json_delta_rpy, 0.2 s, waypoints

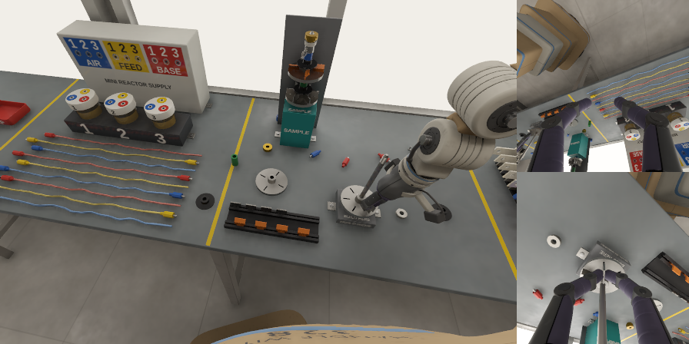R 309 -338 80, 18 3 -98, -15 99 0, 0, tips 0 -6 146, 0 9 147. L 337 309 269, 18 -18 -97, 71 70 0, 33, tips 0 25 146, 0 -25 147. Base. Head -14 52. Camera 92 -18 566, 60 -15 -79, -24 -97 0

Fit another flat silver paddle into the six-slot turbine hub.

{"right": {"position": {"x": 0.0, "y": -0.7, "z": -9.6}, "thumb": {"thumb_x": 0.0, "thumb_y": 6.1, "thumb_z": -2.9}, "index": {"index_x": 0.0, "index_y": -8.8, "index_z": -3.6}}, "left": {"rotation": {"roll": 0.1, "pitch": 0.0, "yaw": 0.0}, "grip": 0.27, "thumb": {"thumb_x": 0.0, "thumb_y": 0.2, "thumb_z": 0.1}, "index": {"index_x": 0.0, "index_y": -0.4, "index_z": 0.3}}, "head": {"pan": 0.0, "tilt": -0.2}}
